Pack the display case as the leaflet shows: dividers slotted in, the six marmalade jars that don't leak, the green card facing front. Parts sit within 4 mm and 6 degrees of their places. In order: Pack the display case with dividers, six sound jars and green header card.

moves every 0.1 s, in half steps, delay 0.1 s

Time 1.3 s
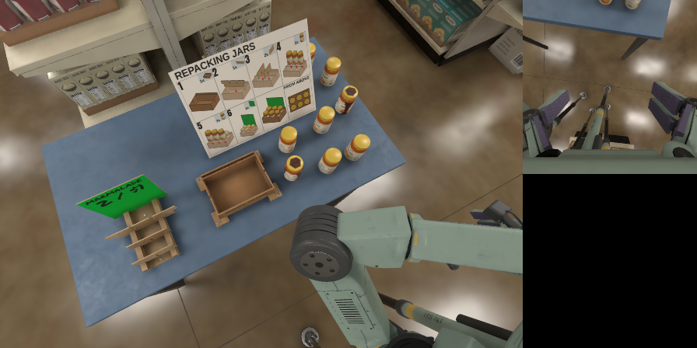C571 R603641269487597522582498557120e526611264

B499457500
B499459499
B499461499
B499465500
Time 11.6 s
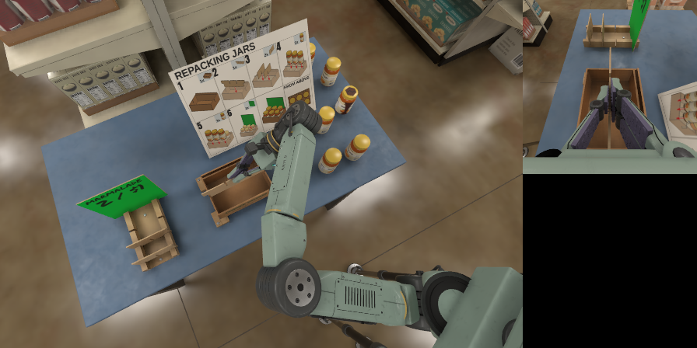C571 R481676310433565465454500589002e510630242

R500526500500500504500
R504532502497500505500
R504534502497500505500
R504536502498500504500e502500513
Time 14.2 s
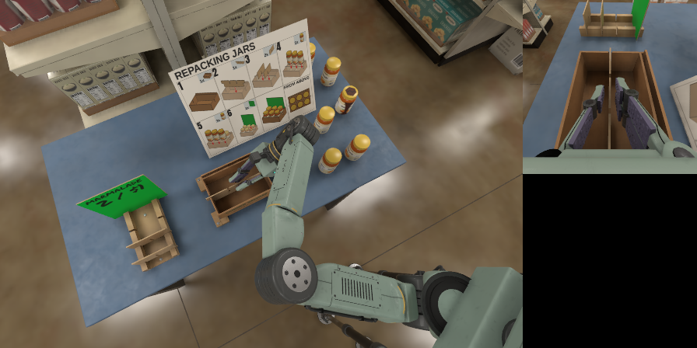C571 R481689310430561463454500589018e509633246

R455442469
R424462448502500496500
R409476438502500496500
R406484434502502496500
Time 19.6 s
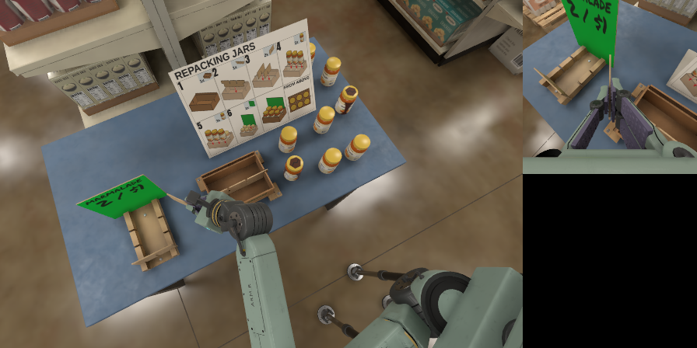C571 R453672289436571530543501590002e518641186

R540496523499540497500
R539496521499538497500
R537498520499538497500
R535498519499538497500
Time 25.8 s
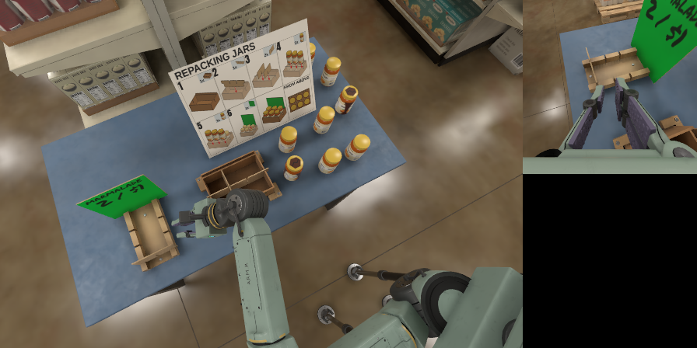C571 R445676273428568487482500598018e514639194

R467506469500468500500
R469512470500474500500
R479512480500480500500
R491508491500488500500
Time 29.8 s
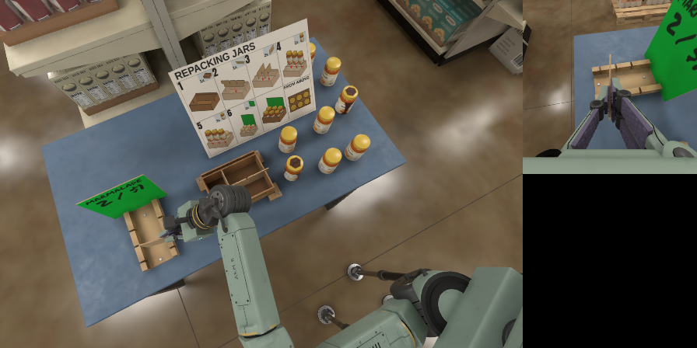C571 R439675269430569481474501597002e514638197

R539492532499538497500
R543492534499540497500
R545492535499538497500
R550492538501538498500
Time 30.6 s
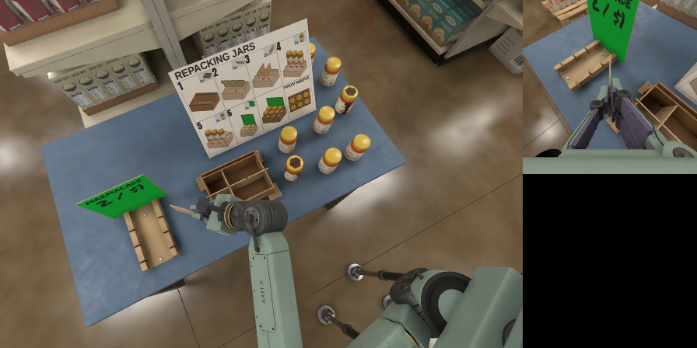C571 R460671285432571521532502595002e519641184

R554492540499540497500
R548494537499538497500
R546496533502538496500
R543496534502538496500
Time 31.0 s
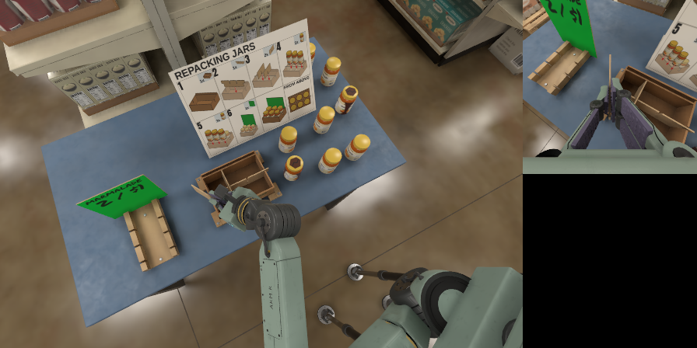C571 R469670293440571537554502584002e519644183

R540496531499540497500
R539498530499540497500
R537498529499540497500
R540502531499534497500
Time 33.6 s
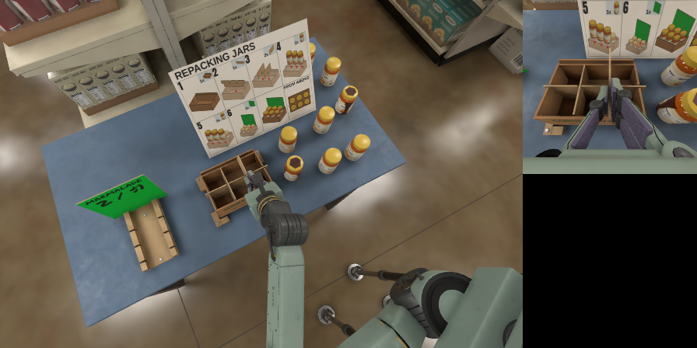C571 R490681308465567566589501546002e517663180

R498550504
R496550507
R493544512
R493546512
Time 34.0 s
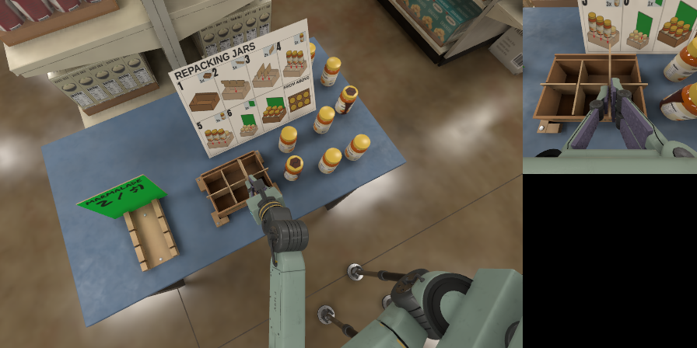C571 R491684307465566567589501546002e519665179

hold
hold
hold
R494530511494500494500
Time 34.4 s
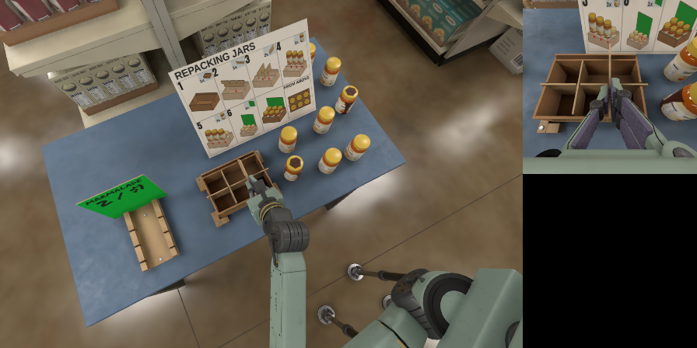C571 R491684307465565567589501546002e519666179

R496518507497500496500
R498508504
R499498502
R500490500491500495500
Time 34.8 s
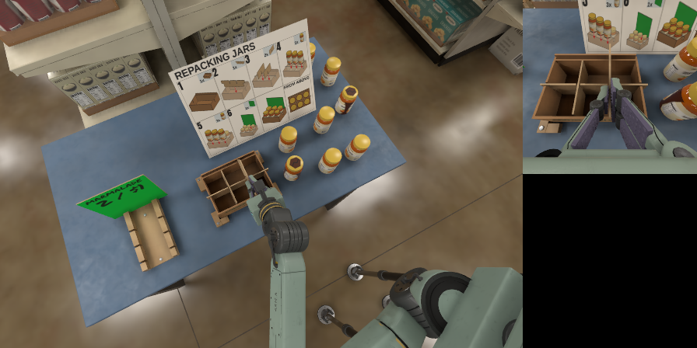C571 R491684307465565567589500546002e519666178

R501482498484500492500
R501476498479500489500
R501476498477500488500
R499478502476500490500
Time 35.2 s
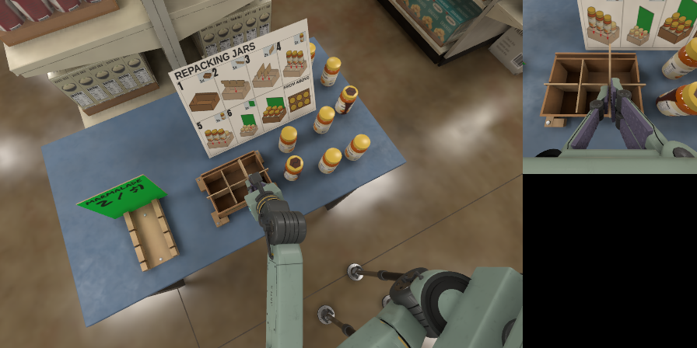C571 R491680306471576558589500546002e516655184

R498478504476500490500
R497482505479500489500
R497486505482500491500
R498494504
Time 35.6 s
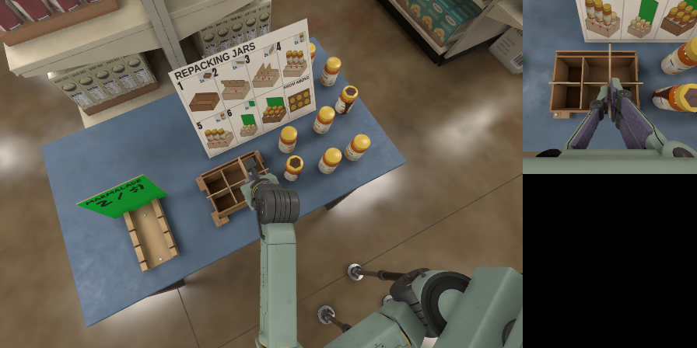C571 R490676307477586545589500545002e513646192

R499498502496500498500
hold
R500500500
hold
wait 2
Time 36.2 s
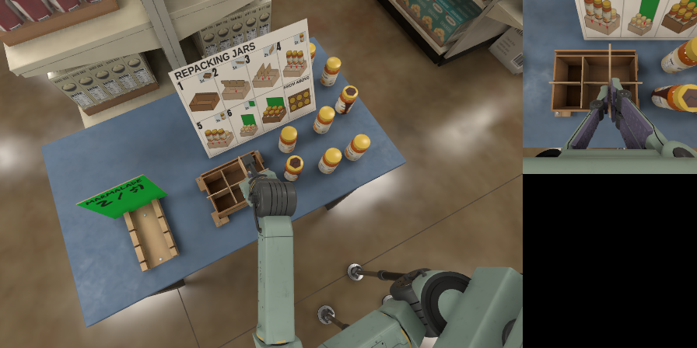C571 R490676307478587544589500545002e513645193

R499502502498500499500
R499506502496500498500
R498510504495500497500
R500512504494500499500
R500512504494500499500
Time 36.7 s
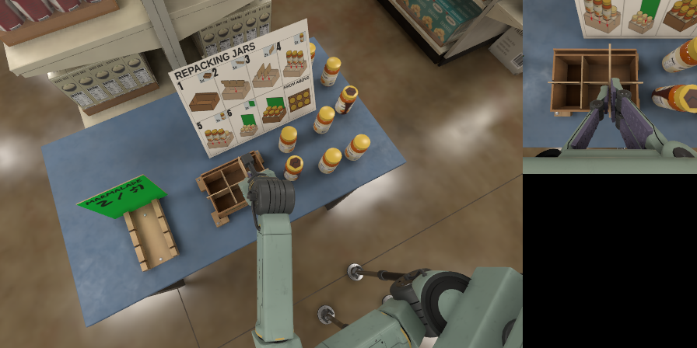C571 R490677308479588542589500545002e512644195

R499512502495498497500
R497512501
R498512504496500498500
R498512504496502498500
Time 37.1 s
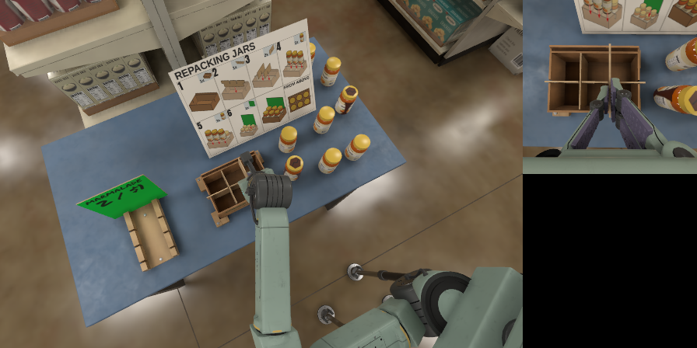C571 R490679308480590539589500546002e512644197

R499512502496500498500
R500512500
R500512500498500499500
R500512500
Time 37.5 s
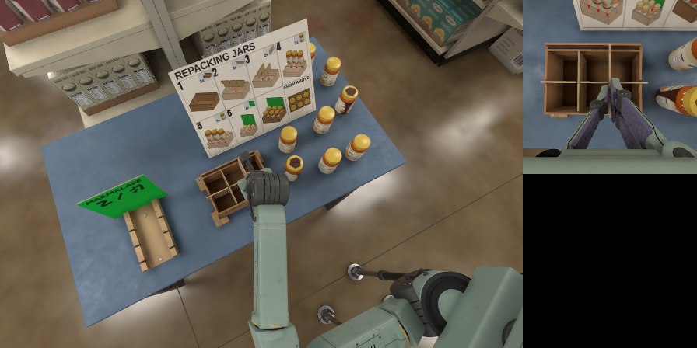C571 R490682309481591537589500546002e511644198

R500512500
R500512500
R500512500
R500512500
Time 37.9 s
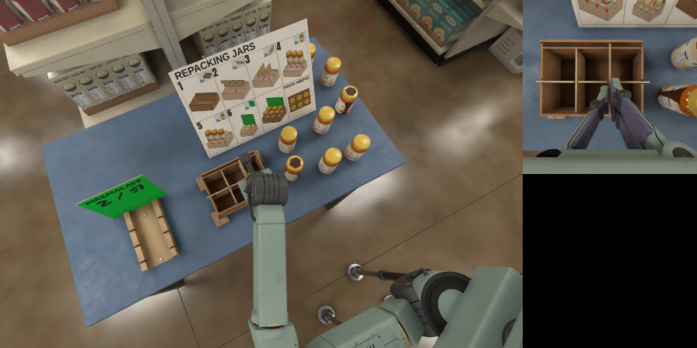C571 R490684309481591536589500546002e511645198

R500512500
R501512498
R501512498
R500512500
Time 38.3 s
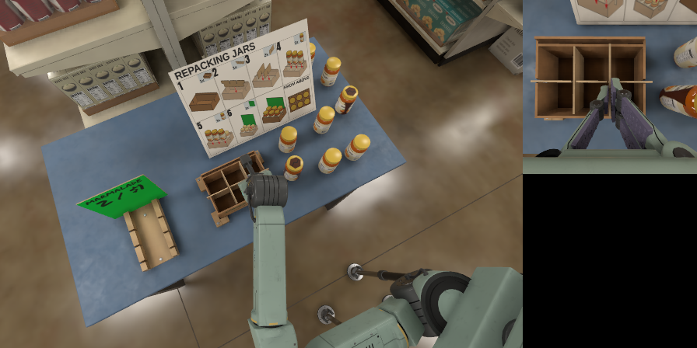C571 R490687309481591536589500546002e510647198

hold
hold
R500500500
hold
R500500500500500500510
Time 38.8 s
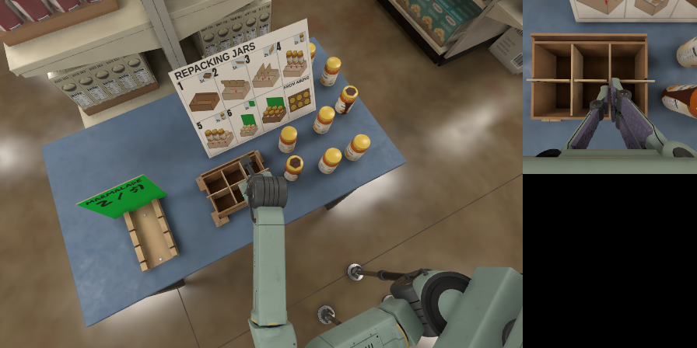C571 R490688309481591536589500546002e510647198

R500500500500500500508
hold
hold
hold
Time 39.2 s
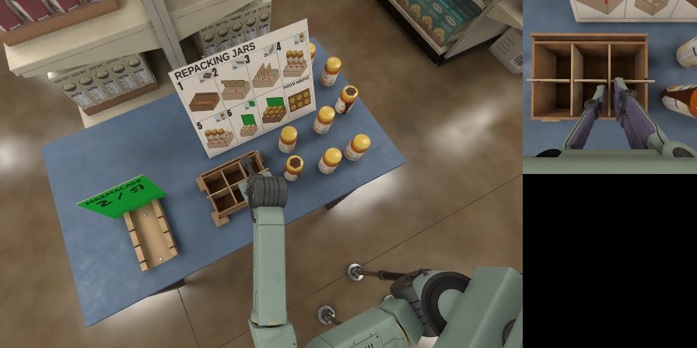C571 R490688309481591536589500546014e510647198

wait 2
R500500500500500500540
R500498500500500500540
R500498500500500500540
R500498500500500500540
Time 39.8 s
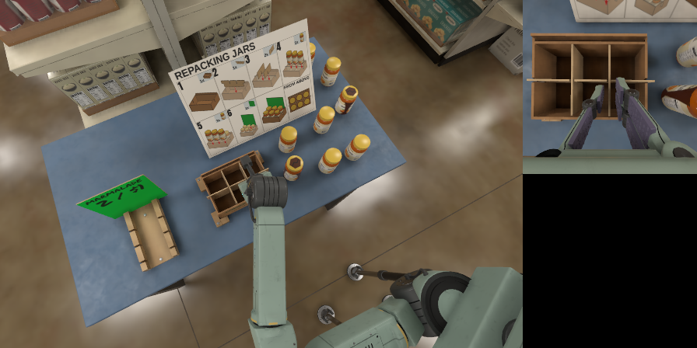C571 R490688309481591536589500546023e510647198

R500500500500500500540
R500500500500500500533
hold
hold
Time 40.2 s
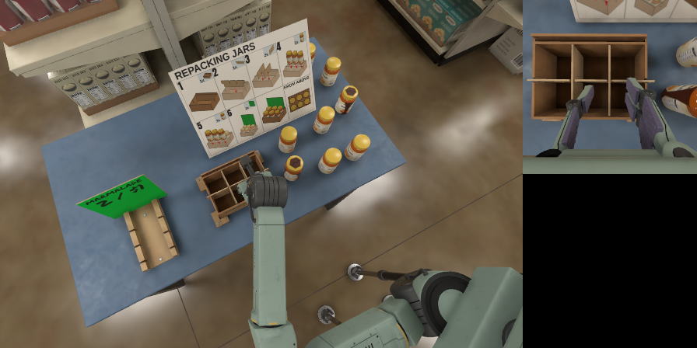C571 R490688309481591536589500546056e510647198

hold
hold
R500490500
R500460500
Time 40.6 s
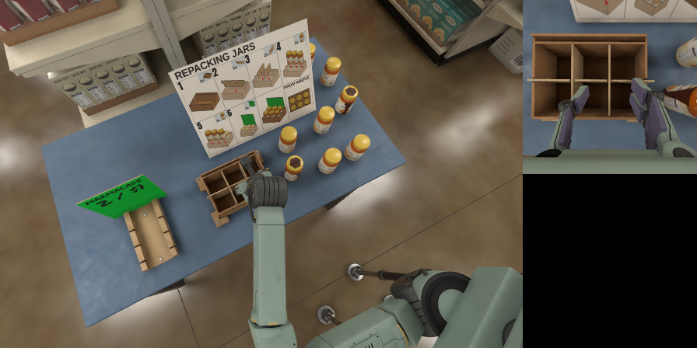C571 R490687309481591536589500546068e510647198

R508434502
R535428507503496504500
R564440516508490506500
R583458519513486509500
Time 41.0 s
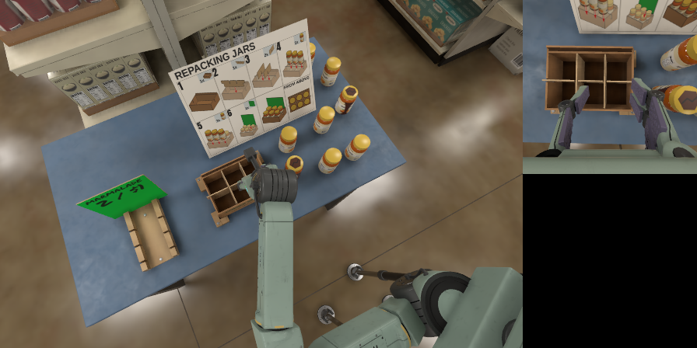C571 R496674310478590538587501548068e512639199

R592470522516482513500
R594480523516482513500e500480518
R598484525515484510500e491488534
R599488523515486510500e482500551
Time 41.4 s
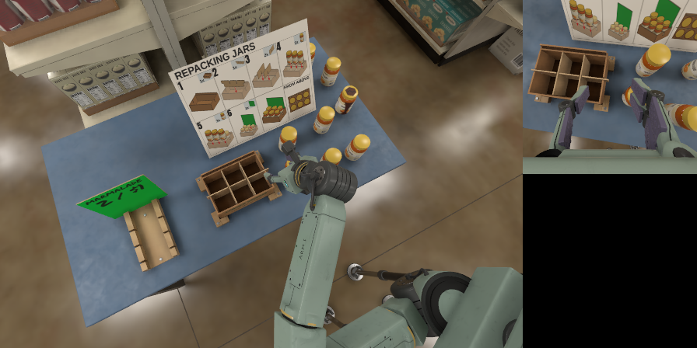C571 R516669315465583544581502559068e513633202

R600490521513486509500e480496571
R599492523513486509500e480494589
R598492525515484510500e484490611
R599494523516482513500e499470622
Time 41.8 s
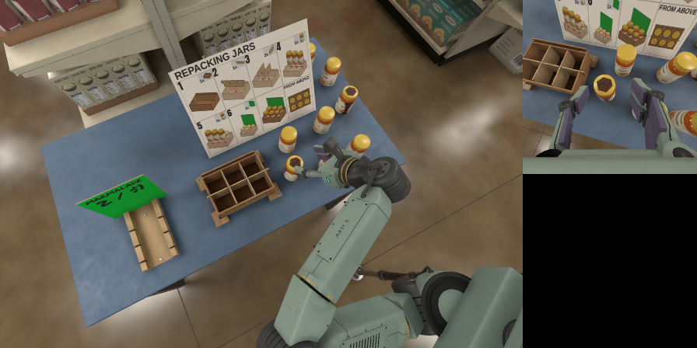C571 R536667320454575548574502568068e509632220

R596494524518482512500e521442618
R583500519513486509500e526450609
R571504515507492504500e520480603
R549510510502496501500e513498577
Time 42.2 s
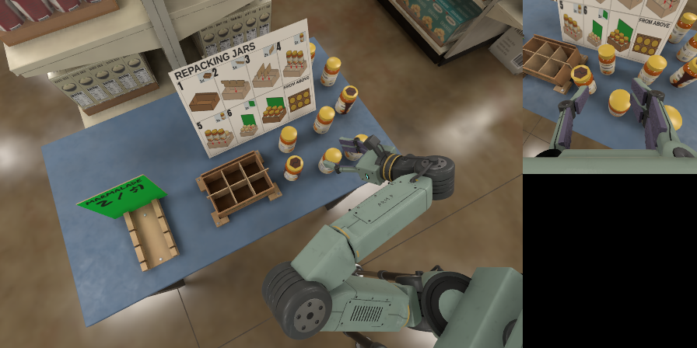C571 R552666323444567549567500575068e512623238

R528510508502498501500
R511506501
hold
R500502500
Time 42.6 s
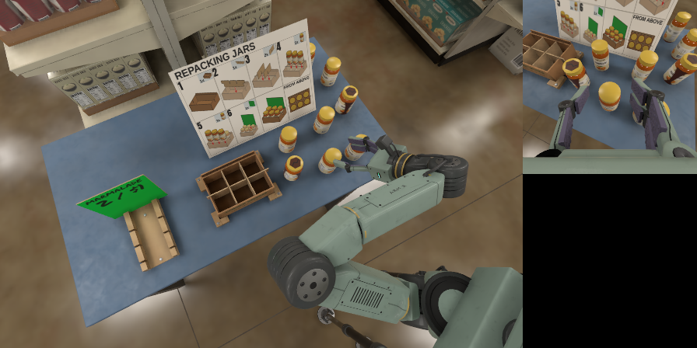C571 R558668324443566549566500576068e515622249

hold
hold
hold
R487532511
R478562520
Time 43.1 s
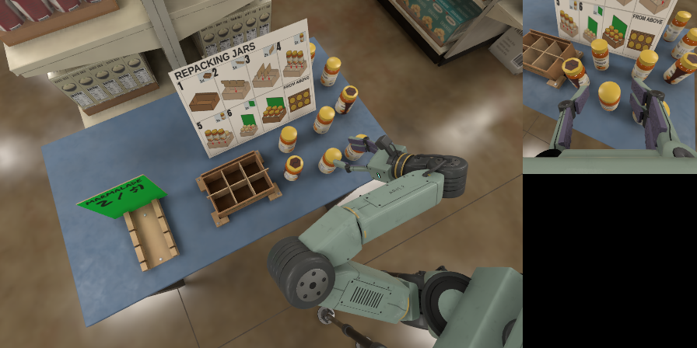C571 R558668325443566549566500575068e515623249

R476564519
R487542511
R495522504
R499508502
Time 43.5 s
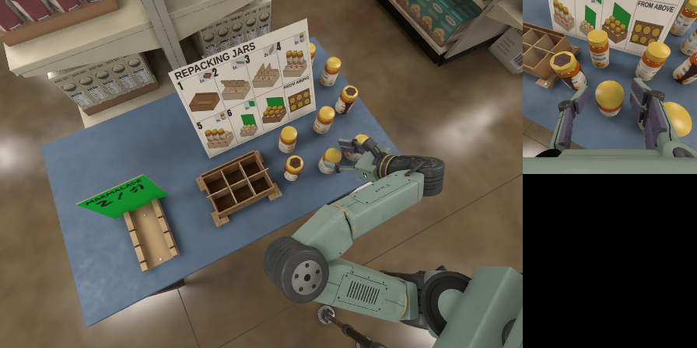C571 R554679328443566549565500576068e513626250

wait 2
R500498500500500500472
hold
R500500500
hold
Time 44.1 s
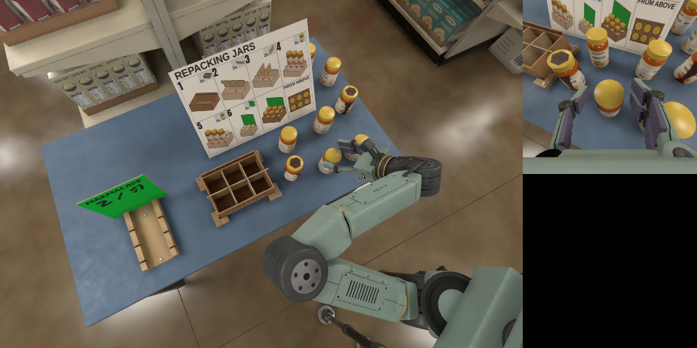C571 R554680328443566549566500575068e513627250

hold
hold
hold
hold
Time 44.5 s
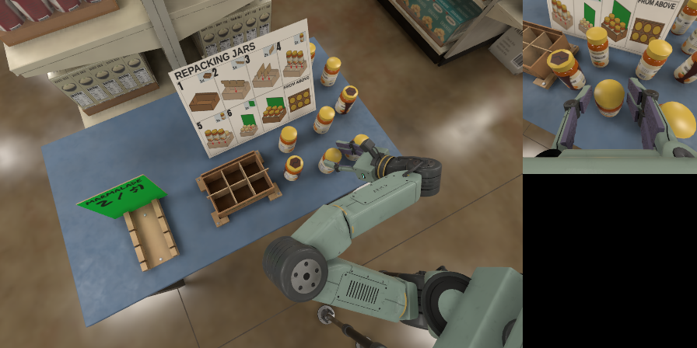C571 R554680328443566549566500575054e513627250

hold
hold
hold
hold
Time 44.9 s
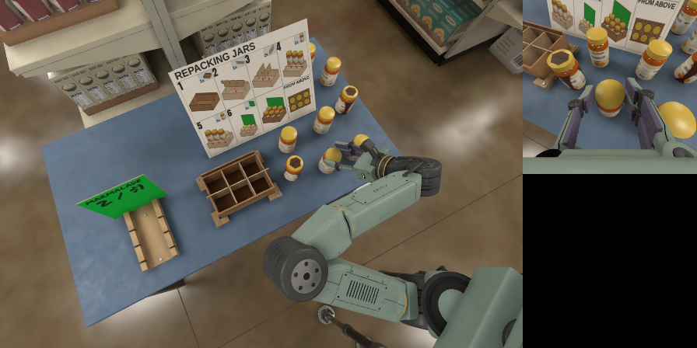C571 R554680328443566549566500575049e513627250

R500490500
R500474500
R496444500500498500500
R490410497500492500500
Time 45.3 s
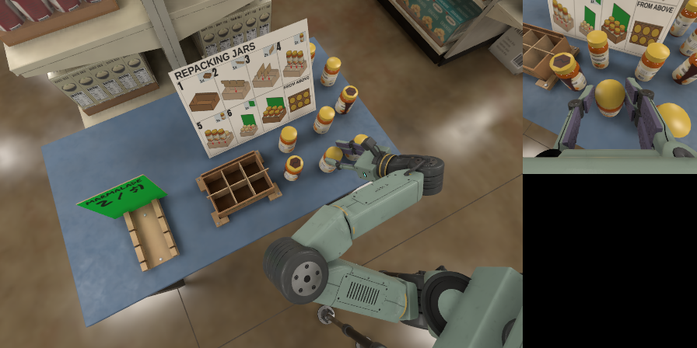C571 R554677328444566549566500575049e513626250

R474392493500488500500
R456396490501486503500
R430410487501486503500e497494451
R409430483502484501500
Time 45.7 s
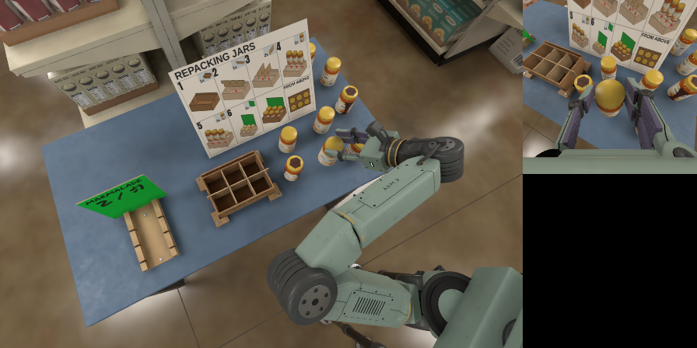C571 R547656327440566544559501580049e515621243

R398458479502484501500
R390476477501486503500
R386490476501488503500
R384504475500488500500
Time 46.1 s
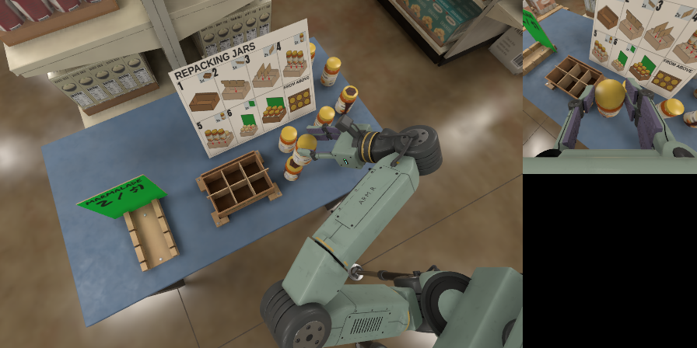C571 R522648322435566537550500587049e511626227

R386510476500488500500
R383512476500488500500
R385512477502490501500
R388514476501490503500
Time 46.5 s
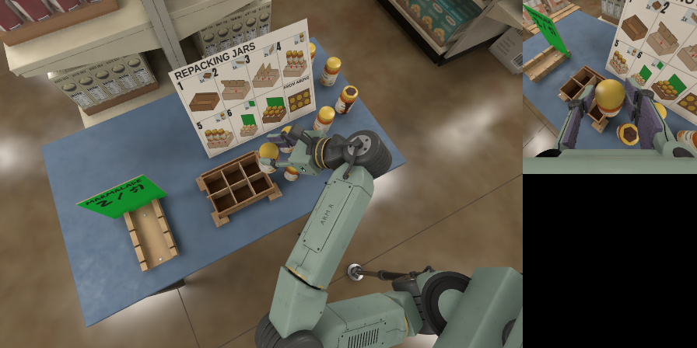C571 R498650317433567532543500590049e509633216

R388518476501488503500
R388520476500484500500
R394526478500486500500
R406532481502490501500
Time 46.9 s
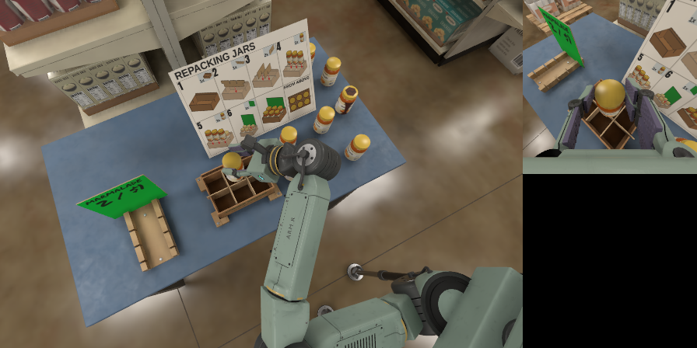C571 R477654312430567525535500594049e509637211

R432534487501494503500
R457532491
R483522498500498500500
R496510500
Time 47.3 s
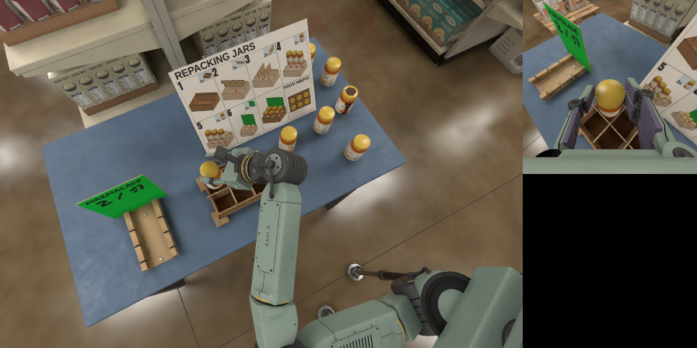C571 R464662309429566523531500595049e508643208

hold
hold
R502498501
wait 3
R500504500
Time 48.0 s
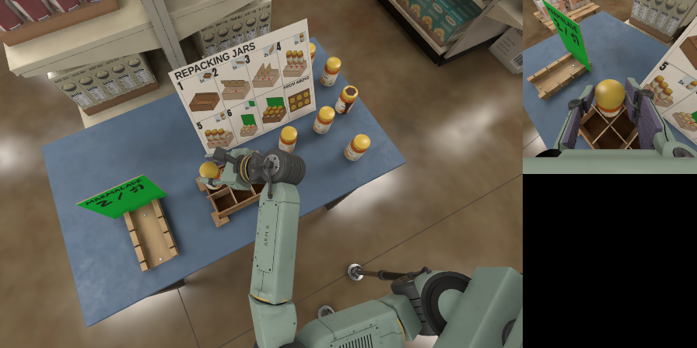C571 R464662310429566523530500595049e508643208

R500512500
R500520500
R503524499
R503530499e496522495
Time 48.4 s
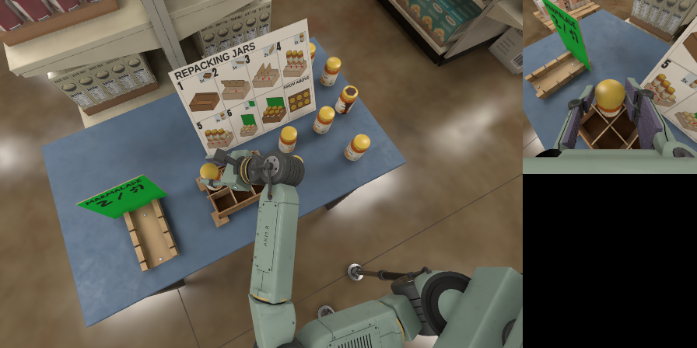C571 R464665310429566522530500595049e508644208

R500538500
R500546500
R500544500
R501536498
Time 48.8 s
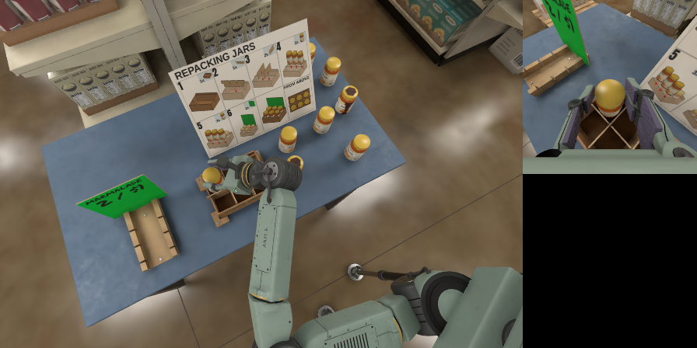C571 R464675310429566523530500595049e506650207

R501526498
R500518500
R500510500
hold
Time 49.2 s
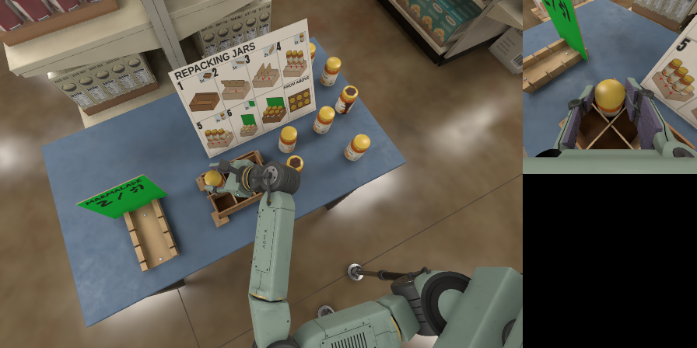C571 R464679310429566522530500595049e506652207

hold
R500500500500500500519
hold
R500498500
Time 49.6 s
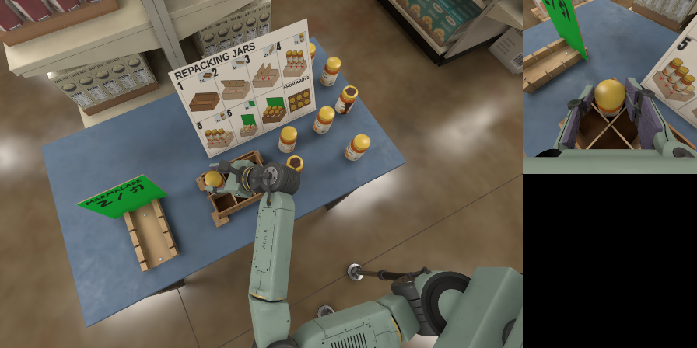C571 R464679310429566523530500595056e506652206

hold
hold
hold
R500496500
R502478501
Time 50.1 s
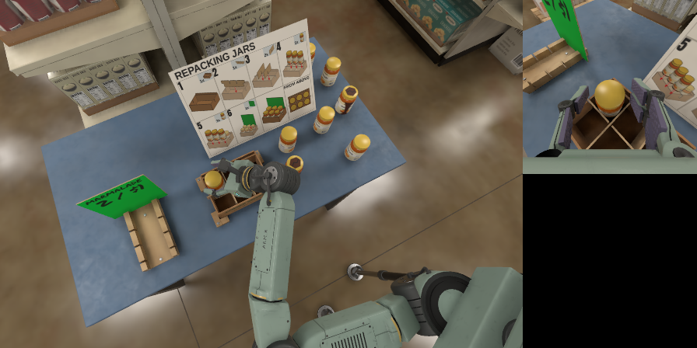C571 R464679310429566523530500595068e506652206

R508458502
R541456508500504500500
R579466517500508500500
R603478523499516502500
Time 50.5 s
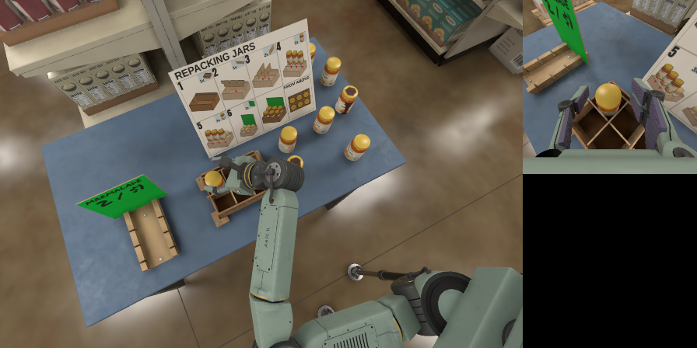C571 R468672310429566523531500595068e507649207

R611486525501522503500
R614492524500522500500
R609494524501520498500
R608496526500518500500
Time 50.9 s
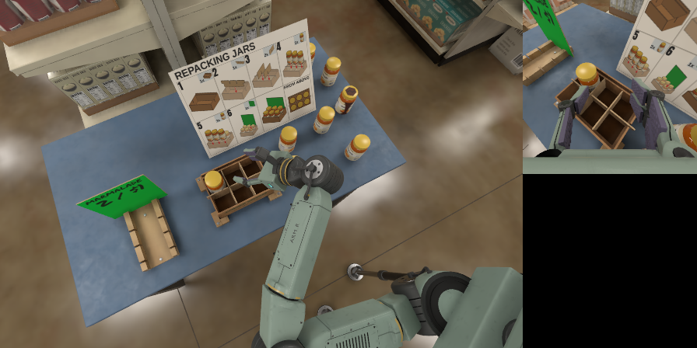C571 R490669315432565533544500590068e507646210

R609496524500518500500
R614496524500518500500
R612496524499516497500
R609496524498516499500
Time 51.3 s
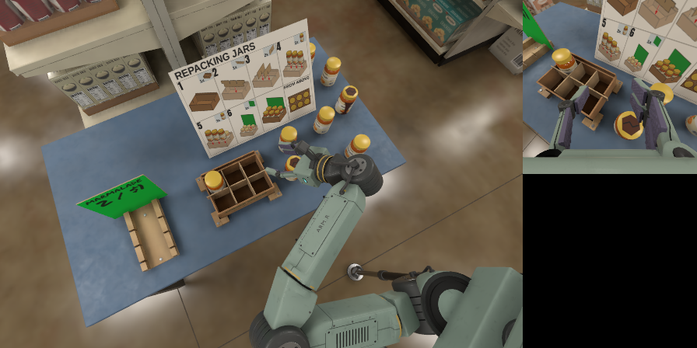C571 R513667320436565542555500583068e506642218

R611496525500518500500
R613496526500518500500
R613496526501518498500
R611496525500518500500
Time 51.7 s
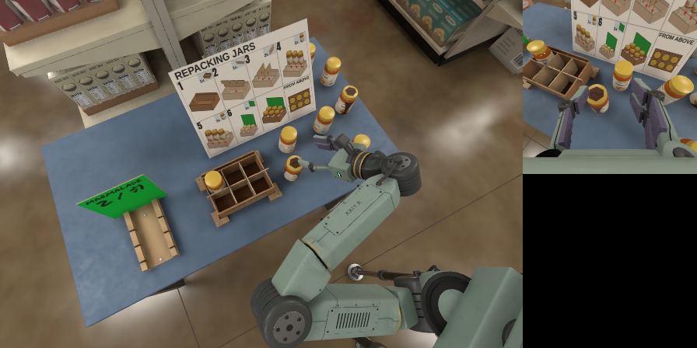C571 R539666326442565550566500575068e508634237

R614496524500520500500
R611498525500522500500
R611500525501522498500
R600504521501518498500
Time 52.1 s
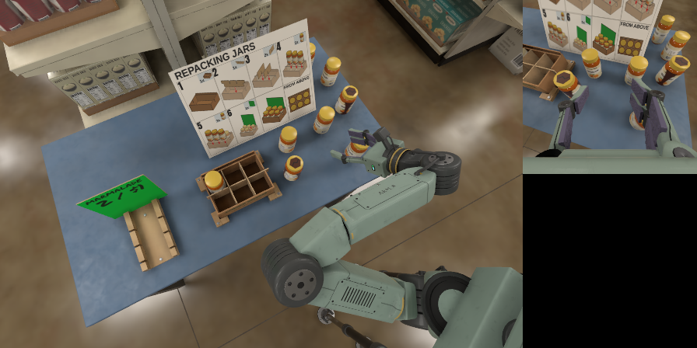C571 R562666331450564558576501565068e514626255

R587506519500514500500
R563512513498510499500
R540514510
R518510505
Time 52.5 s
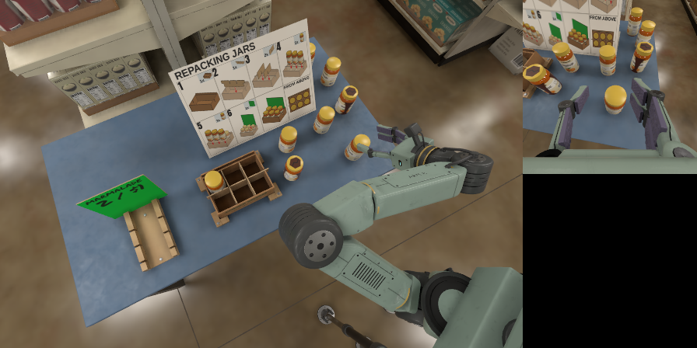C571 R577667334455564562581501559068e520622265

hold
hold
hold
hold
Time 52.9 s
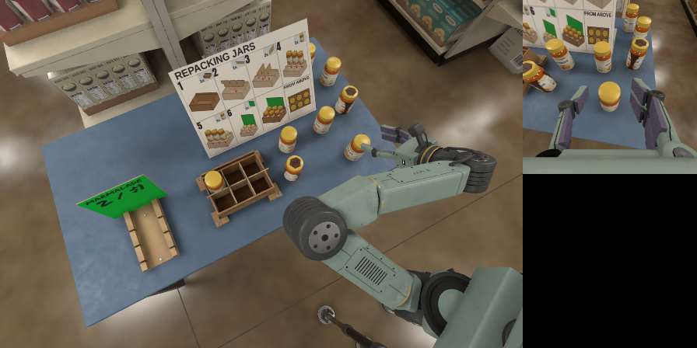C571 R580668335456565562581500558068e522622268

R490532510
R481562524e487530511
R481564524
R489544517
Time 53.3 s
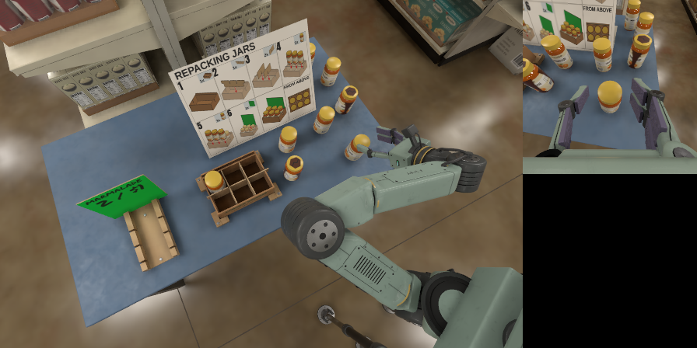C571 R578674337456565562581500558068e521625269

R496520507
hold
hold
hold
